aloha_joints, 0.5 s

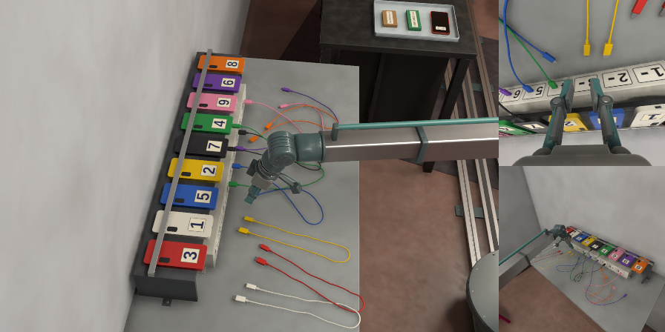R joints -12 91 225 225 -9 -73 25, 1018 169 112, 34 -8 -94, 21 98 0, 25. Torso joints 613. Base. Camera 903 1226 1434, 8 -66 -75, -99 -11 0
[-0.206, 1.596, 0.225, 0.225, -0.150, -1.277, 0.436, 0.26, 0.613, 0.000, 0.000, 0.000]

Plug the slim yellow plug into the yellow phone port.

[-0.219, 1.541, 0.225, 0.225, -0.157, -1.227, 0.483, 0.26, 0.613, 0.000, 0.000, 0.000]
